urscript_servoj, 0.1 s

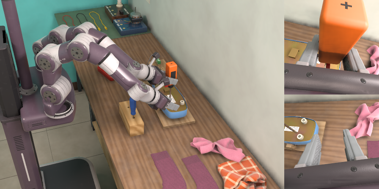R joints 36 0 51 81 79 37 68, 532 -368 226, 76 18 -62, 22 -97 0, 46. L joints -50 50 7 62 100 -47 108, 597 -206 241, 89 6 -45, 7 -100 2, 46. Torso joints 647. Base. Camera 5 -1496 1206, 26 76 -60, 95 -32 1
servoj([0.6252, 0.0002, 0.8851, 1.4194, 1.3800, 0.6427, 1.1896]) # right
rq_move(131) # right
servoj([-0.8782, 0.8813, 0.1184, 1.0892, 1.7501, -0.8247, 1.8837]) # left
rq_move(130) # left
set_torso([0.647])
set_base([0.000, 0.000, 0.0000])

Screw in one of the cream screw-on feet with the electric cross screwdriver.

servoj([0.6240, 0.0054, 0.8852, 1.4154, 1.3805, 0.6415, 1.1897]) # right
servoj([-0.8170, 0.8948, 0.1054, 1.0624, 1.7098, -0.6813, 1.8139]) # left
rq_move(156) # left
set_base([0.000, 0.000, -0.0003])
